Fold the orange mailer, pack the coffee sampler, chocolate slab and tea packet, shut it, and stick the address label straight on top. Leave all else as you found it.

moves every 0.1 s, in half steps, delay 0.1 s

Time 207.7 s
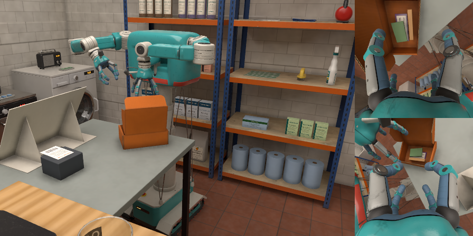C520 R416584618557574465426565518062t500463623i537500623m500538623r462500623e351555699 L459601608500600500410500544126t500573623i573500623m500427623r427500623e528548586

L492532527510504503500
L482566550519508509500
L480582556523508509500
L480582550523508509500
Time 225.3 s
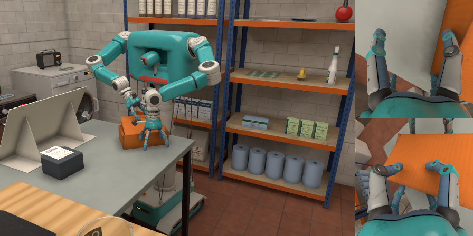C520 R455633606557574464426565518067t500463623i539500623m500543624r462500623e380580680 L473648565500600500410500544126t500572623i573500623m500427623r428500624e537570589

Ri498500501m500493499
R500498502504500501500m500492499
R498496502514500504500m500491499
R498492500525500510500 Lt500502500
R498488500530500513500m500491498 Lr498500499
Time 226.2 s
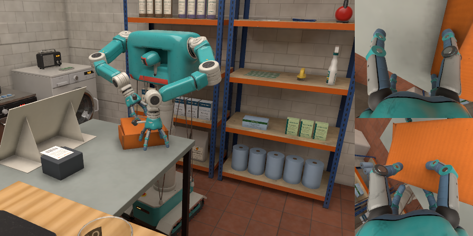C520 R454632608550585483421553532061t500463623i540500624m500537623r462500623e386574675 L474648565500600500410500544126t500573623i573500623m500427623r426500623e537570589

R495518518i496500499 Lt500499500
R498518514m500499500e495506503
R498514512m500504501
R499508508m500505501
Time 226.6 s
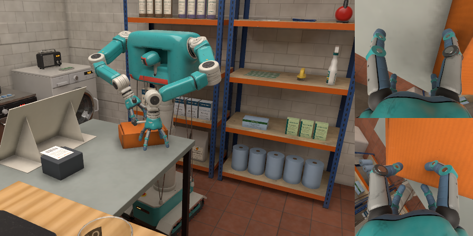C520 R453637612549586486421550534056t500463623i537500623m500532622r462500623e385575676 L473648565500600500410500544126t500573623i573500623m500427623r428500623e537570589

Rm500505501
hold
hold
R500506502i499500500
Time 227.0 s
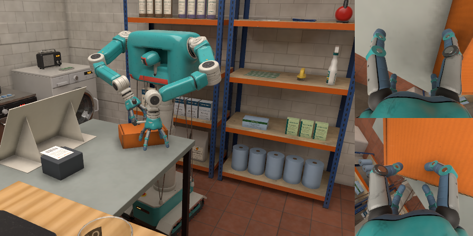C520 R453638612549586486421550534061t500463623i537500623m500537623r462500623e384576676 L473648565500600500410500544126t500573623i573500623m500427623r428500623e537570589

R499514504
R501512504
R501500504i500500501 L500494500t500495500i495500500m500505500r505500500
R499466506500500500500i501500501 L503482496t500488500i487500500m500513500r513500500
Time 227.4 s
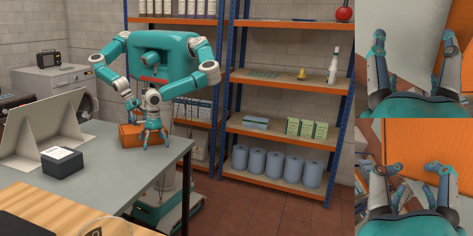C520 R452639612549586486421551534062t500463623i536500622m500538623r462500623e385577677 L473648565500600500410500544126t500573623i573500624m500427623r428500623e537570589

R495430505498500500500t500505500i496500501m500496500r504500500 L503470492t500488500m500512500r512500500
R487422508496498501500t500512500i488500500m500488500r512500500 L503468494t500490500i491500499m500511500r511500500
R476438513497498504500t500512500m500488500r512500500 L505474497t500494500i490500499m500512500r511500500
R454448521499498508500t500509498i487500497m500487497r513500497e456456512 L505470495t500495500i489500500m500512500r512500500
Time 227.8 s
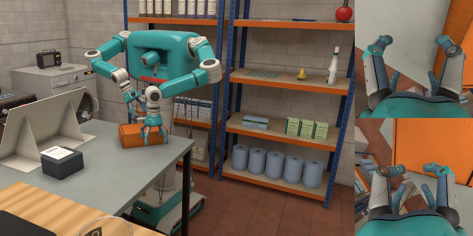C520 R450627614548586484420550532048t500470624i530500623m500531623r469500623e380571677 L474643563500600500410500544103t500559624i559500623m500442623r442500623e537568589

R435450529500496514500t500503500i497500500m500497500r503500500 L503464492t500495500i489500500m500512500r512500500
R424452535499494518500t500508497i490500496m500489496r510500496 L505462493t500494500i488500500m500512500r512500500
R424452535499494518500t500516493i479500490m500479490r521500490 L509464495t500493500i489500500m500512500r512500500
R424454535500496516500t500498501i502500501m500502501r498500501 L511462496t500492500i488500500m500512500r512500500
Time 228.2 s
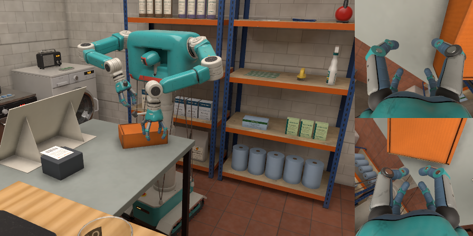C520 R436617620539591485414542529027t500480621i519500621m500520621r480500621e369561681 L475637562500600500410500544081t500552624i545500623m500457623r457500623e539564588

R424452535499496518500 L511462496t500491500i488500500m500512500r512500500
R419450538499496518500 L513462496t500491500i488500500m500512500r512500500
R415448538499494520500e455444544 L514460498t500489500i487500500m500513500r513500500
R413448540501494520500i503500501 L516458498t500488500i489500500m500506500r506500500e514470498
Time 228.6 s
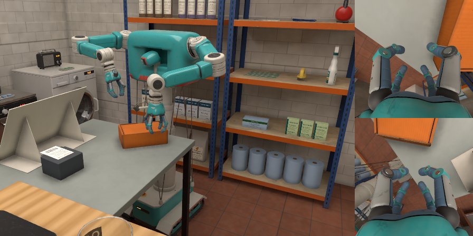C520 R418607628527595485408530527034t500476623i523500622m500523623r476500623e358551689 L477629560500600500410500544057t500541624i531500623m500471623r471500623e542560588

R413448540501496520500 L516458500t500487500i494500500m500506500r506500500e516470500
R413446540499496520500 L516458498t500487500i496500500
R413448540499494520500 L518462501t500497499i493500498m500507498r507500498
R413448540499494520500 L516460500t500496500i498500500m500501500r501500500
